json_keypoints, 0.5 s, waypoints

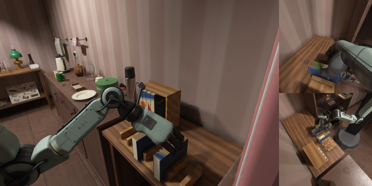R 488 -463 144, 51 -23 -83, -40 -92 0, 42, tips 20 25 149, 27 87 150, 5 87 150, -16 88 145. Camera 52 -573 525, 81 42 -40, 44 -90 -6
{"arm": {"points": [426.9, -435.8, 243.1, 500.8, -434.4, 143.6, 475.8, -491.5, 143.7], "thumb": [19.7, 25.4, 148.5], "index": [26.9, 86.8, 149.7], "middle": [4.9, 86.8, 149.9], "ring": [-16.5, 87.6, 145.4]}}

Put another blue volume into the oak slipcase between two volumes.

{"arm": {"points": [428.0, -435.7, 177.2, 502.0, -434.7, 77.7, 476.3, -492.0, 77.8], "thumb": [19.9, 25.4, 148.5], "index": [26.9, 87.6, 149.7]}}
